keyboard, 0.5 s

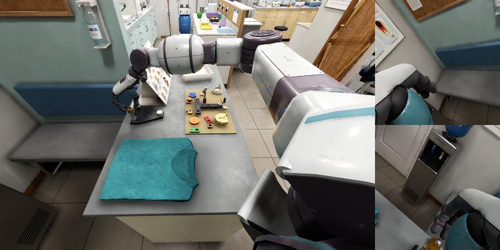R -297 454 577, 0 100 1, -98 0 -18, 34, tips 21 31 153, 34 85 155, 9 85 155. L -562 102 207, 0 100 0, 73 1 -68, 119, tips 22 14 152, 30 -130 154, 6 -130 154. Base. Head -47 45. Camera 569, 0 71 70, 100 0 0

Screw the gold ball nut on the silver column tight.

R> f1 w1 q46 l1
